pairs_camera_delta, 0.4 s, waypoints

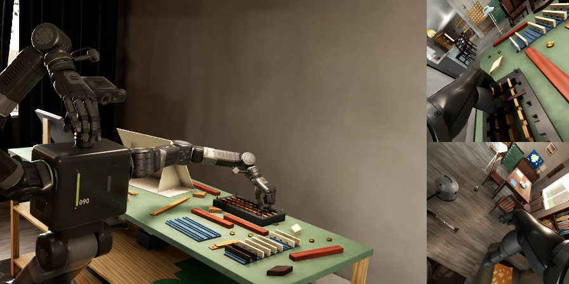R -302 -24 1105, -7 98 19, 73 18 -66, 96, tips 15 -12 123, 21 106 124, 4 106 125, -13 107 122, -28 104 102. L 220 288 2085, 4 100 8, -73 -3 68, 4, tips 15 -34 123, 15 -63 125, 6 -44 74, -10 -40 66, -21 -39 59. Base. Camera 1572, 7 -98 -19

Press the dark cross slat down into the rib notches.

R: position x=+2 y=+0 z=+1 rotation rx=+0.0 ry=+0.0 rz=+0.0 thumb thumb_x=+0 thumb_y=+0 thumb_z=+0 | L: position x=+4 y=-31 z=-6 rotation rx=+0.3 ry=+0.1 rz=+0.1 grip=+8 thumb thumb_x=-1 thumb_y=+8 thumb_z=+2 index index_x=+0 index_y=+0 index_z=+0 middle middle_x=+0 middle_y=+0 middle_z=+0 ring ring_x=+0 ring_y=+0 ring_z=+0 little little_x=-1 little_y=+0 little_z=-1 | base forward=+0 left=+0 turn_left=+0.0
